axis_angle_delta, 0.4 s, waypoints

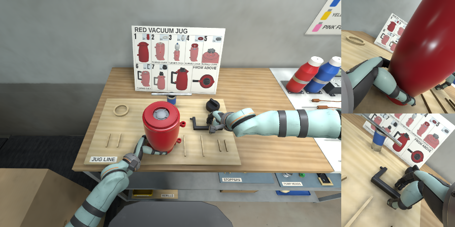R 456 -165 879, 0 21 -98, 100 0 0, 36, tips 13 15 104, 18 63 105, 3 63 105. L 382 36 890, 29 -93 -24, -95 -30 0, 81, tips 13 10 103, 17 -89 104, 4 -83 106. Base. Head 0 48. Camera 108 0 1419, 61 0 -79, 0 -100 0

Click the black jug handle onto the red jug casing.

right position: -0.1 0.1 -0.2; gripper: 2.9; thumb: 0.0 0.5 0.0; index: 0.0 -0.5 0.0; middle: 0.0 -0.5 0.0
left position: 0.0 0.0 0.0; rotation: 0.70 0.57 -0.43 0.1; gripper: 6.9; thumb: -0.1 -1.3 0.2; index: 0.1 1.5 0.4; middle: 0.0 1.4 0.0
base: 0.0 0.0 0.0
